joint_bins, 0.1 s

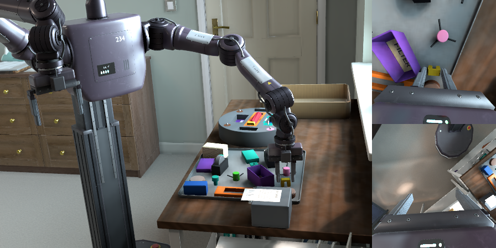R joints -9 134 22 119 -73 41 138, 399 -315 399, 0 0 -100, 0 100 0, 110. L joints 79 33 -114 46 -61 13 66, 587 360 34, 0 0 -100, 67 74 0, 38. Torso joints 758. Base. Camera 1628 -737 778, -78 53 -33, 58 81 -9

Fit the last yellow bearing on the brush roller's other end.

128 128 128 128 128 128 128 255 128 128 128 128 128 128 128 0 128 128 128 128
